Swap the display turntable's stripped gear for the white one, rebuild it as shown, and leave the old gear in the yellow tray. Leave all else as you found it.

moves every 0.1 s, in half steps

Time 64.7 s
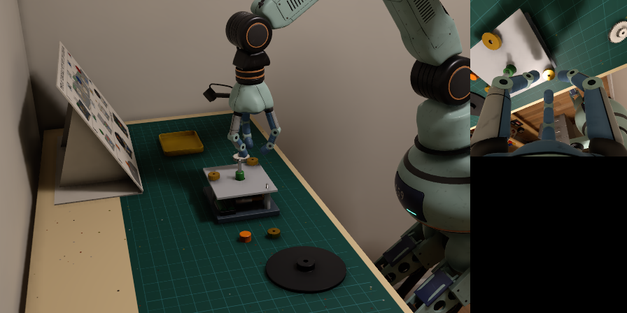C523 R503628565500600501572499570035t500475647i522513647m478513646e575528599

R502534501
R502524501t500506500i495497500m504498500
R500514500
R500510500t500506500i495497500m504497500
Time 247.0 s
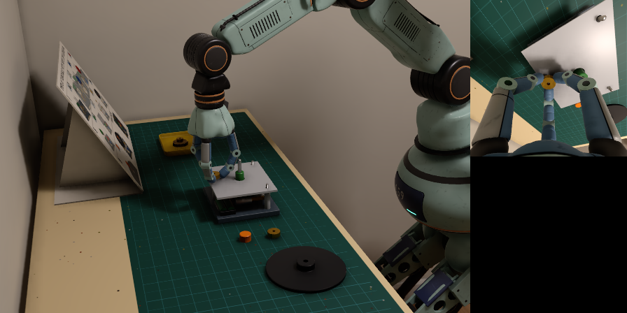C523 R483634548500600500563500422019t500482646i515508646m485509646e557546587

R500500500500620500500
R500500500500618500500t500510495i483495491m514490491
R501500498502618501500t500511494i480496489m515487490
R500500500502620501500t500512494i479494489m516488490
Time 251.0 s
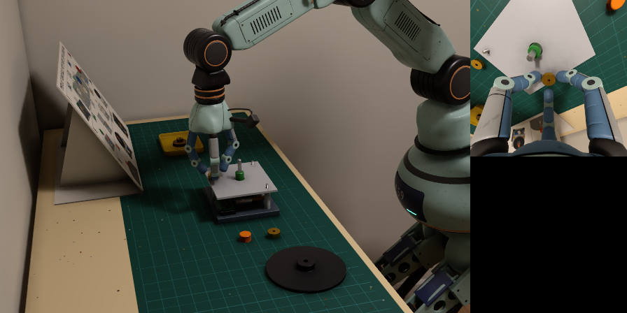C523 R483631548499600500427500432031t500477647i520512646m479512647e557545587

R500500500498384499500
R500500500500382497500
R500500500500382500500
R500500500500382500500
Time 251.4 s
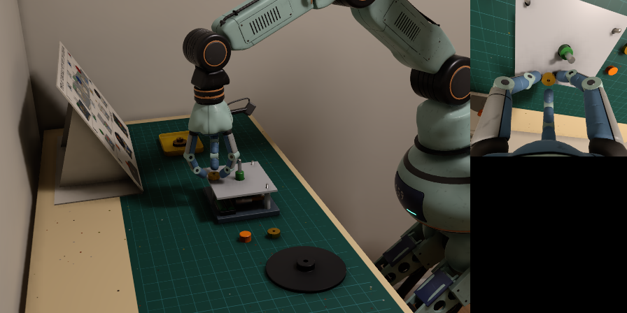C523 R483631548500600500495500400031t500477647i520512646m479512647e557546587

R500500500500382500500
R500500500498380499500
R500500500498382499500
R502500501500380500500i503500501
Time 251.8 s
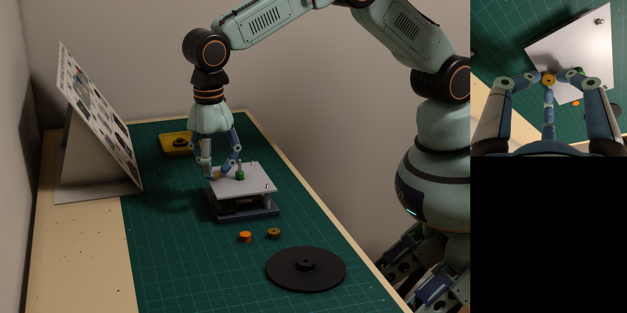C523 R483631548500600500581500442030t500477647i520512646m479512647e557546587

R500502500500380500500t500505500i497498501m504497500
R500508500500382500500
R500516500497390500500t500506500i496498500m505497500
R500512500498432499500t500506500i495497500m505498500
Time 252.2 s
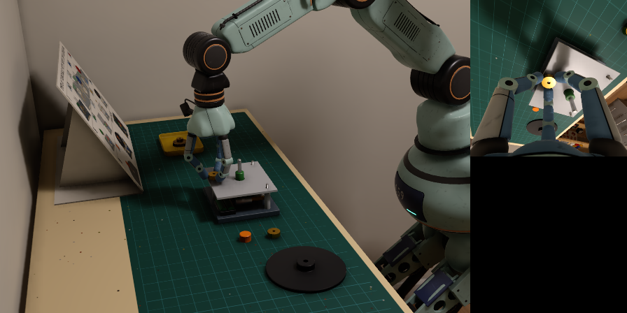C523 R483633548500600500598500520023t500481647i517510647m483509647e557546587

R500504500500476500500t500501499i499499499m501500499
Rt500508496i490494495m510495495
Rt500515492i482489489m519490489
Rt500520489i476486484m524486484
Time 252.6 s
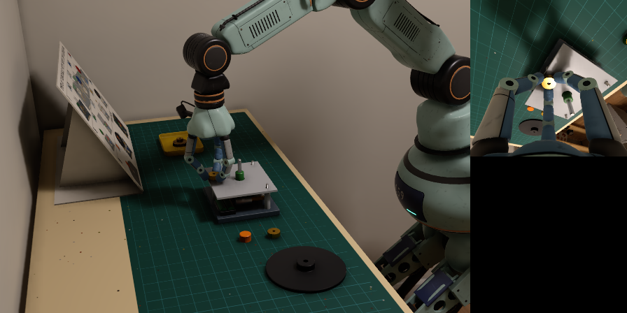C523 R483634548500600500597500525019t500483646i516509646m485509646e557546587

hold
R500500500500526500500i477487485m523487485
R500500500500570500500
R500498500502600501500
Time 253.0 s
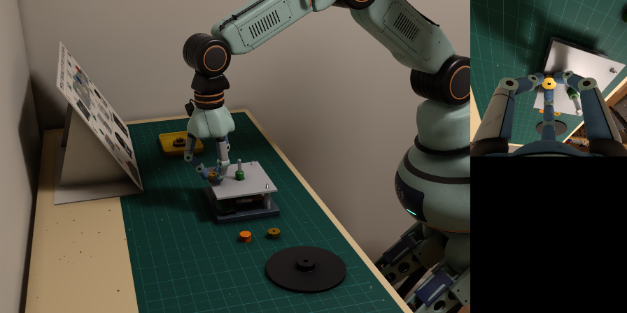C523 R483634548500600500600500501018t500484646i515509646m485509646e556546587

R500498500502610501500
R500500500500610500500
R500498500500612500500
R500498500500612500500
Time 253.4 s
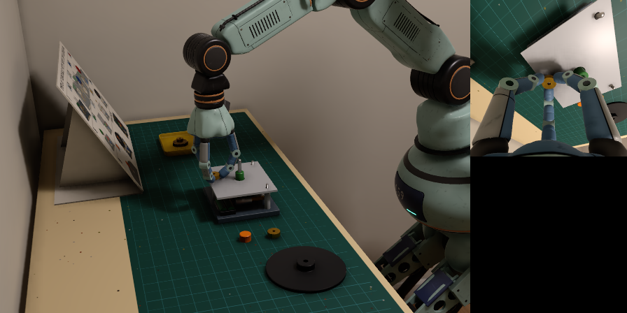C523 R483634548500600500560500420018t500483646i516508646m485509646e557546587

R501500498502610501500
R501500498500610500500t500518491i475491486m522485486
R503500497502614501500i473494485m521485486
R501498498502612501500i472496486m520484486
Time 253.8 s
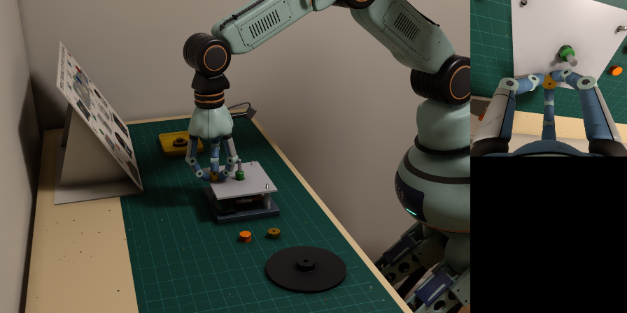C523 R483634549500600500481500402018t500484646i517505646m485509646e556546587

R500500497502612501500
R500500497500612500500
R500500497500610500500
R498500499500610500500t500518490m524489485
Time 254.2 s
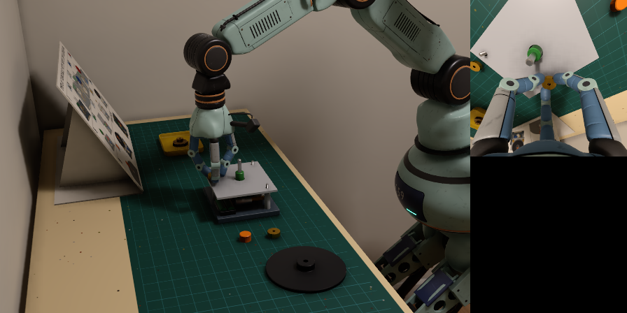C523 R483634548500600500414500448018t500484646i514510646m482503646e557546587

R496498499502610501500i477490486m526493486
R497498500502612501500
R497500500502610501500i478488486m527495486
R497500500502610501500
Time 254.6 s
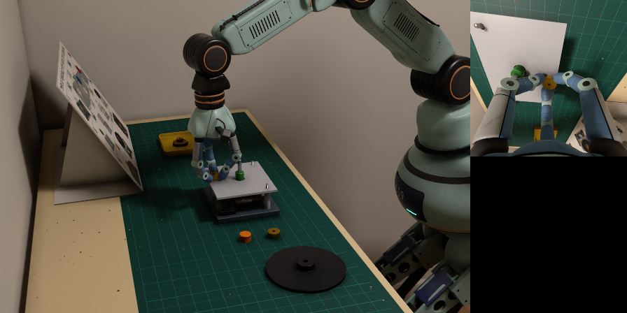C523 R483634548501600500404501528018t500485646i515509646m483505646e556546587

R497498500500612503500
R496500502500612503500
R496500502502610501500t500517491i474492485
R496500502502584501500i472496485m523487485
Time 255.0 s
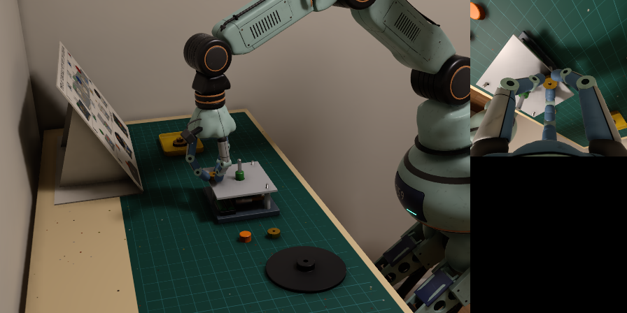C523 R483634548500600500455500589018t500485645i518502645m487512646e557546587

R496500502500544500500i471499485m522484484
Ri471501486m520482485
hold
Rt500516492i470502486m520481485
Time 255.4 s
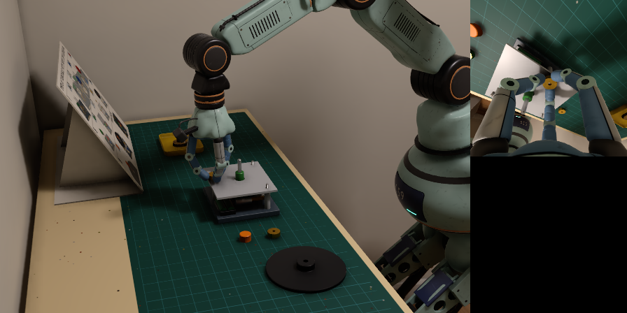C523 R483634548501600500465501594018t500485645i517504646m485511646e556546587

Rt500508496i485499493m511490493
Rt500500499i500499500m501501500
Rt500498500i502500500m500502500
Rt500497500i504502500m498503500
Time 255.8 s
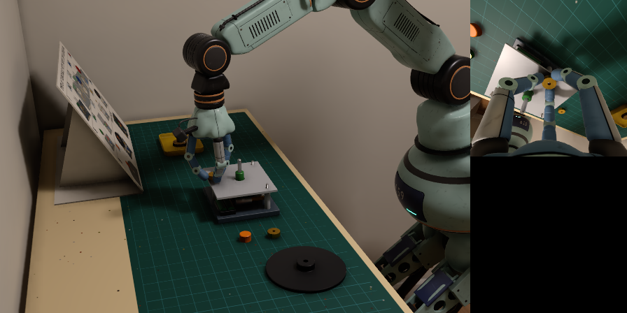C523 R483634548500600500465500594022t500482646i519503646m484512647e556546587

R499500502t500498500
hold
hold
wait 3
R502478501500486500500
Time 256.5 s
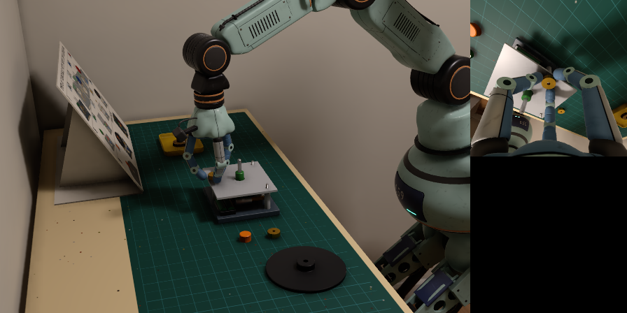C523 R483634548500600500465500594027t500480646i521505646m483514646e556546587

R502456504500468500500t500497500i501502500m498501500
R505448512500438500500t500496500i501505500m497500500
R509452523500410500500t500496501i500506501m497499500
R515468535500398500500
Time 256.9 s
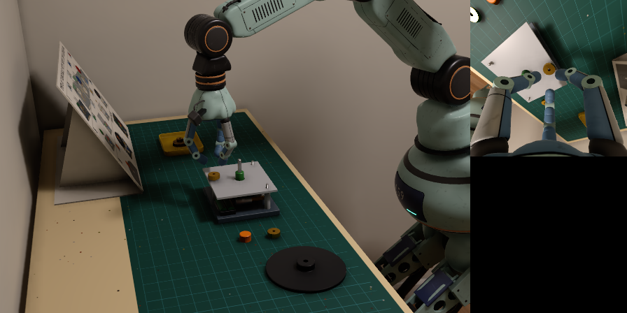C523 R484624551500600500428500569031t500477646i522509646m480514646e560542589

R517480542498394499500t500498500m498499500
R519492544498392499500t500499500i500502500
R520500542500394500500i500501500
R518506541501394498500
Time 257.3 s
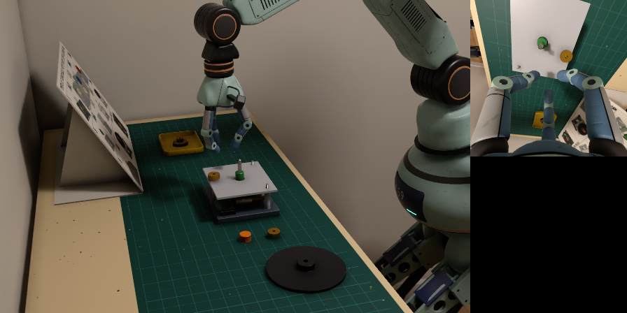C523 R488621560499600499400499497034t500475647i522512647m478513647e565536595

R518510541501392498500
R517512540498394499500
R518514538498394499500
R516516537500394500500
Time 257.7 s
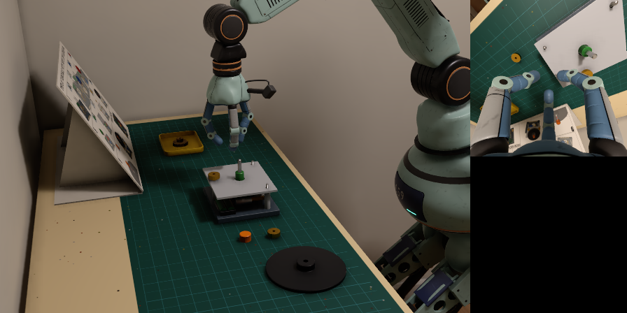C523 R492624569500600499433499426034t500475647i522512647m478513647e568532599

R516518537500392500500
R516520537501392498500
R516522537500394500500
R516524537500394500500
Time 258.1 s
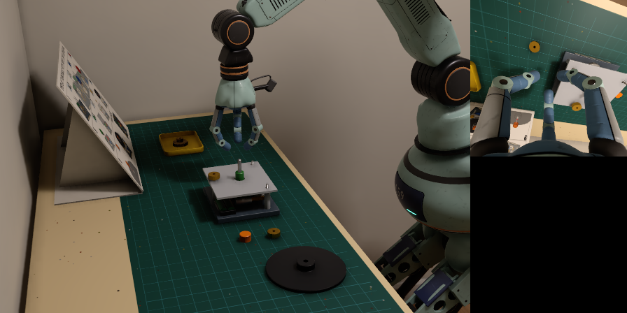C523 R496628577500600499506499400034t500475647i522512647m478513647e571530602

R518526538500392500500
R516530537500394500500
R516534534500396500500
R513538529500406500500
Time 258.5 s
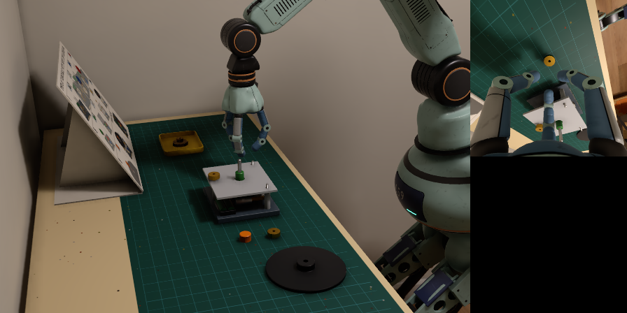C523 R500635585500600500576500435034t500475647i522512647m478513647e572529604

R511540522500418500500
R505524512500452500500
R502508504500484500500
hold
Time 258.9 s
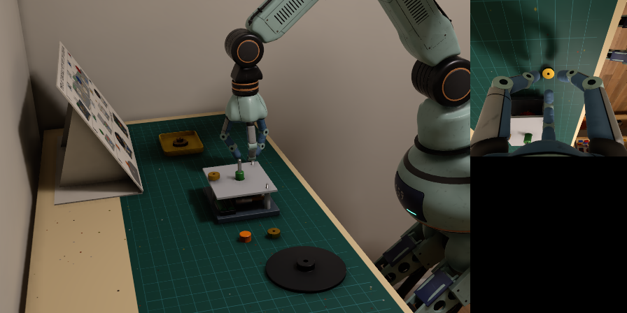C523 R501641588500600500595500469034t500475647i522512647m478513647e571529605

hold
R498518499
R498536499
R500536500
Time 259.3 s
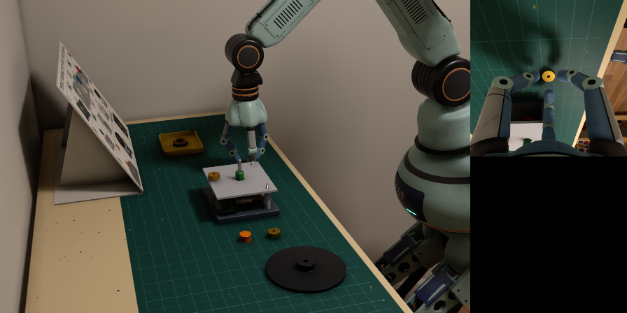C523 R501645587500600500595500469034t500475647i522512647m478513647e569531604

R500526500t500505500i496498500m504497500
R502518501
R500512500t500505500i496498500m504497500
Rt500505500i496498500m504498500
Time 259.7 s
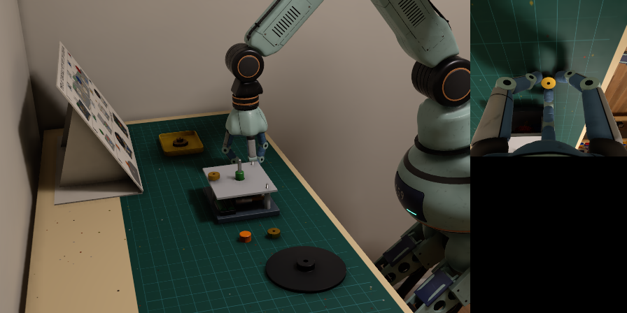C523 R501649588500600500595500469025t500480647i518510647m482510647e567532604

Rt500505500i496498500m504498500
Rt500505500i495497500m504498500
Rt500502499i497498499m503498499
Rt500507496i491495495m509495495
Rt500511494i486492492m514492492
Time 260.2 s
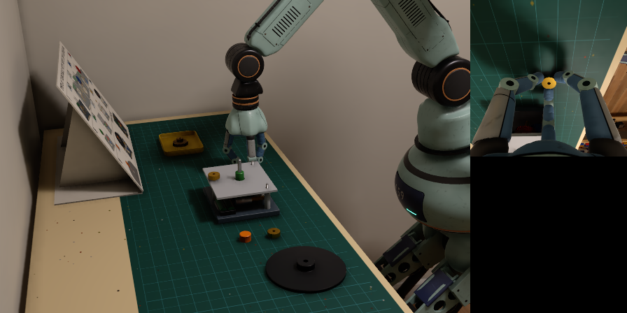C523 R501649587500600500595500469020t500482647i516509647m484509647e567532604

R501500498500498500500t500512494i485491491m515492491
R501486498500496500500m514492492
R501466496500490500500i485492492
R501442486500482500500
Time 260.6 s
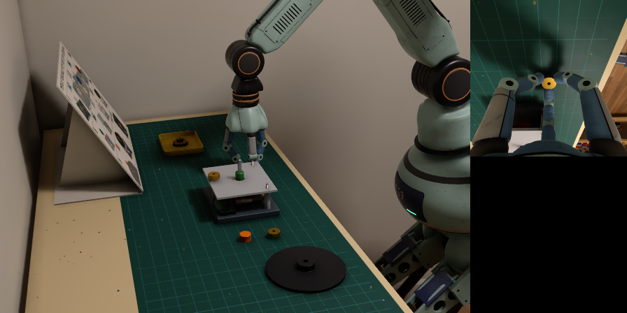C523 R501645587500600500596500472019t500483646i516509646m485509646e569531604

R503426471500472500500
R505424450500466500500
R508434434501464498500
R510456428500466497500
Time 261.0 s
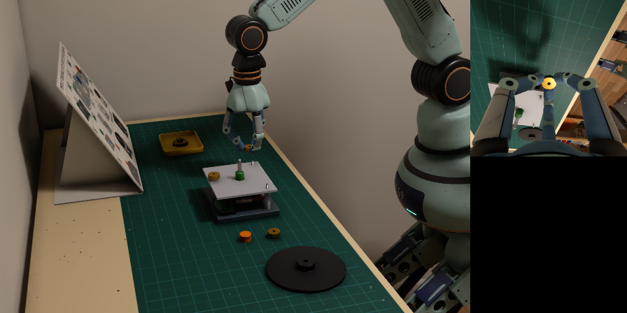C523 R502630577500600500600501496019t500483646i516509646m485509646e575527602

R509480432498472499500
R506504451500482500500
R503518471500490500500
R502516488498494499500
